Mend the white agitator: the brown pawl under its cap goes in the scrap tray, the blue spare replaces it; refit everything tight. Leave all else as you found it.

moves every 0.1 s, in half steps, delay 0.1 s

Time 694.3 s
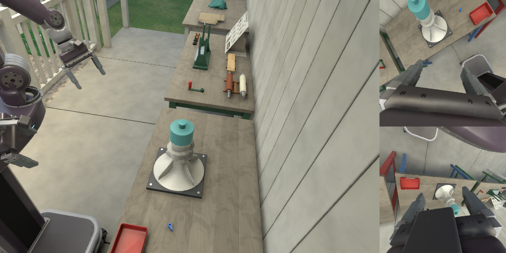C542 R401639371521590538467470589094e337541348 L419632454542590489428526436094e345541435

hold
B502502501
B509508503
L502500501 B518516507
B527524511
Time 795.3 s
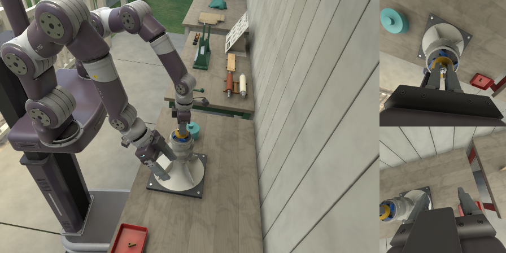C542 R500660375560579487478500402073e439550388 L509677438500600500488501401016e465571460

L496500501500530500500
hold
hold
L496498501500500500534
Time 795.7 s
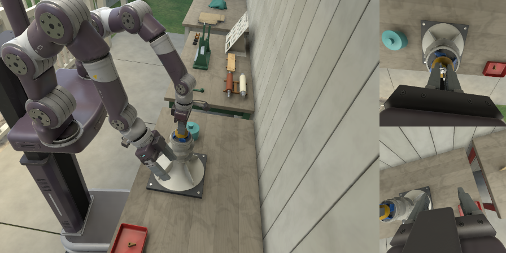C542 R500660375560579487478500402073e439550388 L509677438500600500475500403016e465571460

hold
L498498501
hold
L499498503500490500500
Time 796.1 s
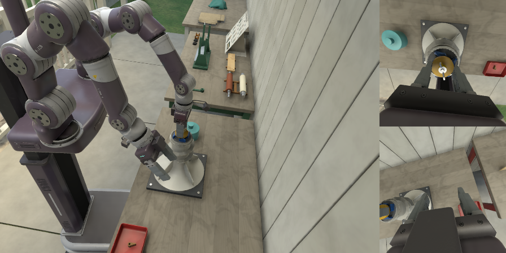C542 R500660375560579487478500402073e439550388 L508677438500600501475501403050e465571460

L499498503500450500500
L498498501500404500500
L498498501500380500500
L498500501500376500500
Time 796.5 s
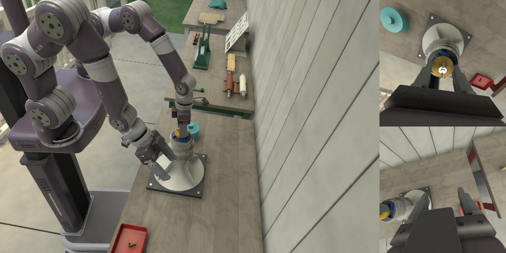C542 R500660375560579487478500402073e439550388 L508677438500600501532501405050e465571460

L499500503499376498500
L499498503499374498500
Re498500501 L498498501500376500500e506494498
L496498501500378500500
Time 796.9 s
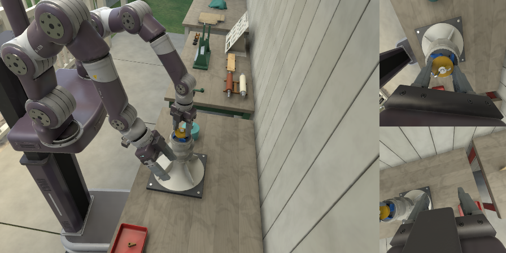C542 R500660375560579487478500402073e438550388 L509677438500600500594500466050e465571460

L496498501500376500500
L498498501500376500500
L499498503500376500500
L499498503500376500500
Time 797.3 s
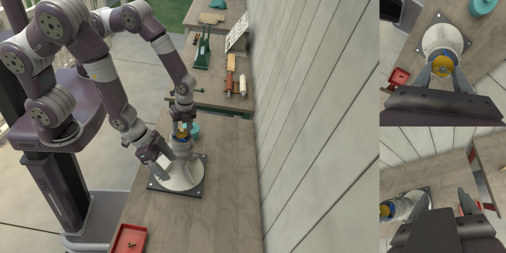C542 R500660375560579487478500402073e438550388 L508677438500600500586500551050e466570460

L499498503499376498500
L498498501499384498460
L496498501500424500460
L498498501500472500460
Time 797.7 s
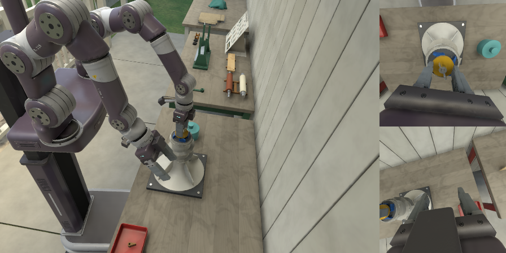C542 R500660375560579487478500402073e438550388 L508677438500600500526500596017e466570460

L498498501500496500483
hold
hold
L498498501500550500500
L498498501500598500500
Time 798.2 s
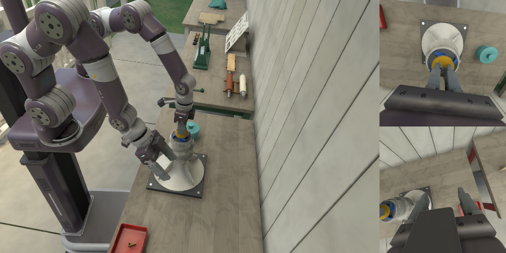C542 R500660375560579487478500402073e438550389 L508677438500600501528500596016e466570460

L498498501500620500500
L498498501500618500500
L498498501500596500500
L498498501500568500500
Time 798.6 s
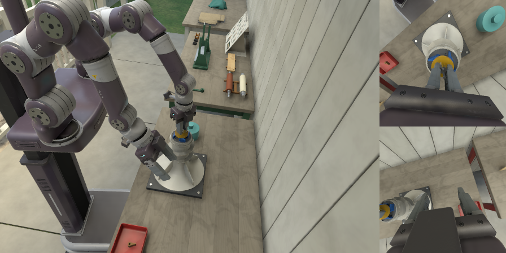C542 R500660375560579487478500402073e438550388 L508677438500600500589500545016e465570460

L498498501501554502500
L498498501501552502500
L498498501500554500500
L498498501500554500500
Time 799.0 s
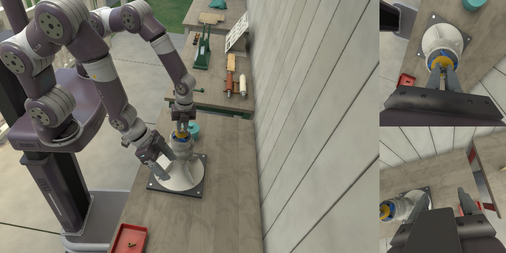C542 R500660375560579487478500402073e438550388 L508677438500600500600500506016e466570460

L498498501500554500500
L498498501500552500500
L498498501500542500500
L498498501500530500500
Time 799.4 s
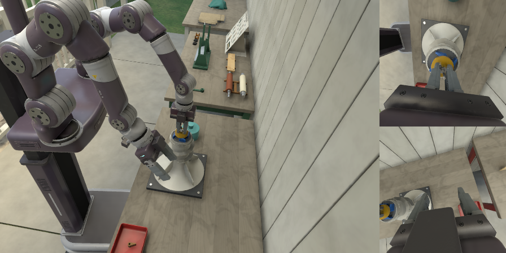C542 R500660375560579487478500402073e438550388 L508677438500600500596500472017e466570460

L498498501500500500500
hold
hold
hold
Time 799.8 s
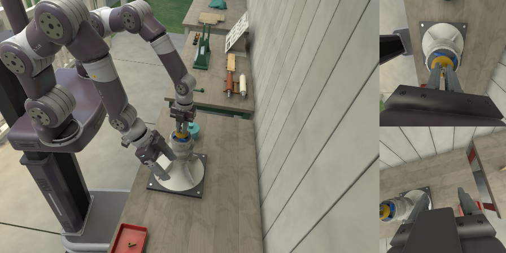C542 R500660375560579487478500402073e438550388 L508677438500600500595500470016e466570460

hold
L498498501500498500534
hold
L498500501
hold
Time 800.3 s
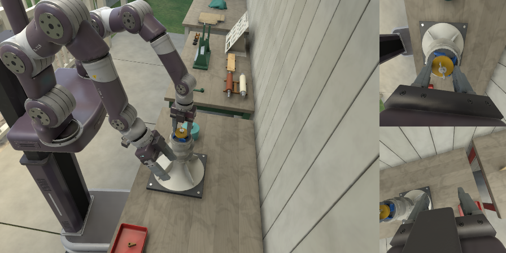C542 R500660375560579487478500402073e438550388 L508677438500600501595501470050e466571460

hold
hold
L497472503
L498448507499500498500
L503452527495494491500
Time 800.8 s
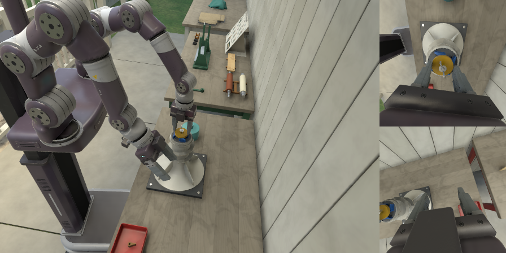C542 R500660375560579487478500402073e438550388 L508672438500600500596500470050e464567461

L508474554492486482500
L514500588487478469500
L520518614482468455503
L521532622478452448500
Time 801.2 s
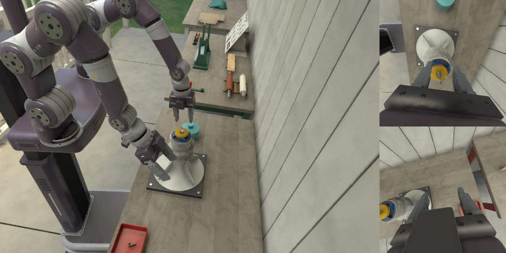C542 R500660375560579487478500402073e438550388 L512671454522597493596477486050e459561472

L520536618474438450506
L518540612470424455500
L517544610462414464503
L512554602457406481500
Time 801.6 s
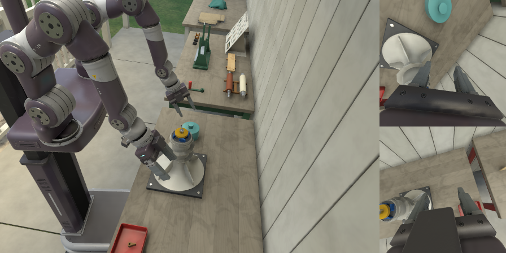C542 R500660375560579487478500402073e438550388 L516680477555583493578453542060e462566484

L507560593453406493500
L505570587451404498500
L503578582450408496500
L501588570452414496500
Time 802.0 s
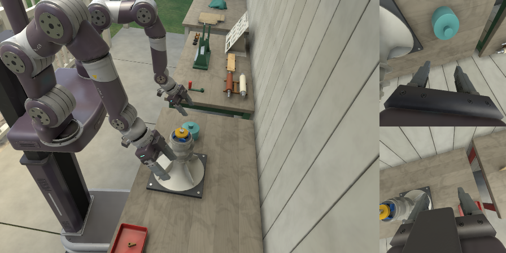C542 R500660375560579487478500402073e438550388 L518694495559581503529475592060e470580493

L499594558456424496500
L500582536470446498500
L498564518482468498500
L497538503491484499500
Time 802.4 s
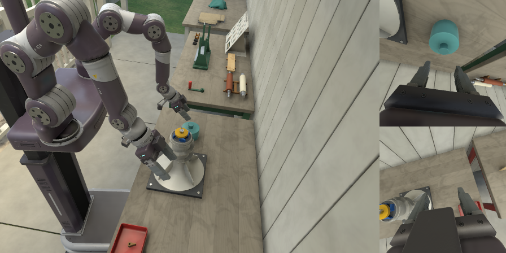C542 R500660375560579487478500402073e438550389 L518711504558581508489498599060e476596498

hold
hold
hold
hold
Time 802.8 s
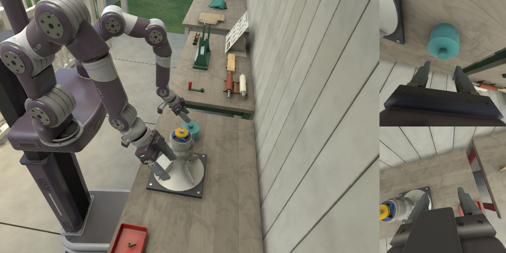C542 R500660375560579487478500402073e438550389 L518712504558581508486500599060e477597498

hold
hold
L500500500
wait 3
Re486506503 L513524500
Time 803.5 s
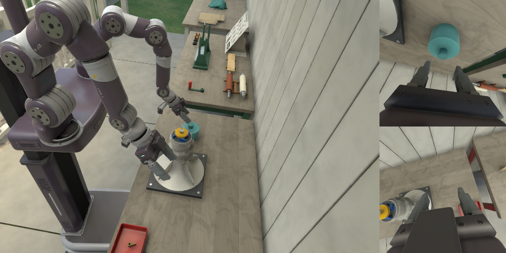C542 R500660375560579487478500402073e438550388 L518713504558581508487500599060e477598498

L525550500
L526554502
L524540502
L518536502
